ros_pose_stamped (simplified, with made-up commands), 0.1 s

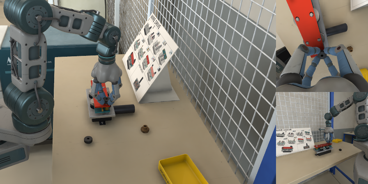R 468 -57 116, -1 0 -100, 16 -99 0, 23, tips 0 -21 157, 21 0 157, 0 21 157, -21 0 157. Base. Camera 23 -908 773, 48 69 -54, 84 -54 6
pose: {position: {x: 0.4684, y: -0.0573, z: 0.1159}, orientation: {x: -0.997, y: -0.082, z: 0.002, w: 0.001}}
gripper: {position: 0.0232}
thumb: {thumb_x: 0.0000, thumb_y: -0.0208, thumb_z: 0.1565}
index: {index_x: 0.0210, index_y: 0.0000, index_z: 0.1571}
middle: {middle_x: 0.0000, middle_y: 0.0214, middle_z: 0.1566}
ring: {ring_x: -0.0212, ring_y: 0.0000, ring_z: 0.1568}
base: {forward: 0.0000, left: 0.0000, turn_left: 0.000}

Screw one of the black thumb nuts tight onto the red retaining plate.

pose: {position: {x: 0.4687, y: -0.0577, z: 0.1168}, orientation: {x: -0.988, y: 0.157, z: 0.002, w: -0.001}}
gripper: {position: 0.0087}
thumb: {thumb_x: 0.0000, thumb_y: -0.0046, thumb_z: 0.1481}
index: {index_x: -0.0043, index_y: 0.0010, index_z: 0.1424}
middle: {middle_x: 0.0000, middle_y: -0.0027, middle_z: 0.1426}
ring: {ring_x: 0.0033, ring_y: 0.0010, ring_z: 0.1427}
